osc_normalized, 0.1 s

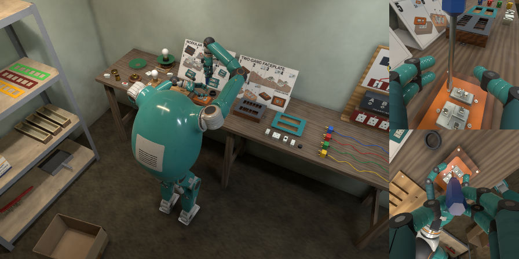R 494 30 1062, -3 2 -100, -63 -78 0, 12, tips 0 -14 145, 12 17 146, -12 11 146. L 491 32 915, 38 -87 -33, -92 -40 -1, 50, tips 0 34 145, 12 -33 147, -12 -33 146. Base. Camera -874 -666 2171, 59 34 -73, 50 -87 0

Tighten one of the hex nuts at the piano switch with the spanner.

[0.000, 0.000, 0.000, 0.000, 0.000, 0.000, 1.00, 0.000, 0.000, 0.000, 0.000, 0.000, 0.000, 0.000, 0.000, 0.000, 0.000, 0.000, 0.000, 0.000, 0.000, 0.000, 0.20, 0.000, 0.000, 0.000, 0.000, 0.000, 0.000, 0.000, 0.000, 0.000, 0.000, 0.000, 0.000]
